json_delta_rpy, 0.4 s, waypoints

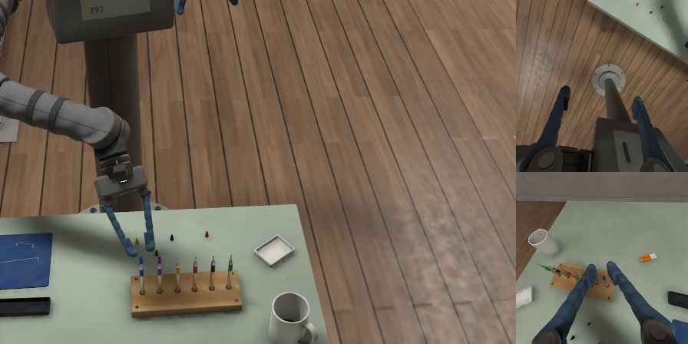R 777 -122 175, 73 8 -68, 11 -99 0, 21. L 290 177 418, 0 0 -100, 6 -100 0, 124. Camera 1760 -350 1347, -66 32 -68, 37 93 8

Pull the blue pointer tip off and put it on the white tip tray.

{"right": {"position": {"x": 0.7, "y": 0.7, "z": -36.9}}, "left": {"position": {"x": 0.1, "y": 0.0, "z": 0.0}}}
